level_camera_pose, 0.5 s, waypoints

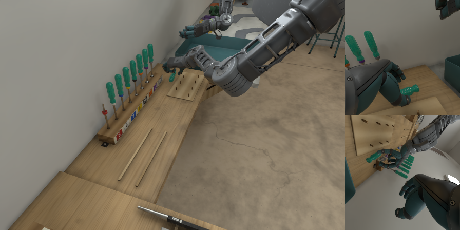R 60 460 1215, -90 17 39, -40 -1 -92, 37, tips 15 21 125, 23 73 125, 6 73 125, -10 41 66. L 7 620 1082, -11 90 43, 95 22 -22, 46, tips 15 -16 124, 24 -77 126, 6 -78 126, -10 -40 66. Base. Camera 667, 0 65 76, 100 0 0
R515615554410517539460499408037t500500500i500500500m500500500r500500500 L502655521489590543595522478046t500500500i500500500m500500500r500500500 B500500500

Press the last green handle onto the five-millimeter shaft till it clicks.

L501662521490590543595521478030t500493500i500512500m500510500
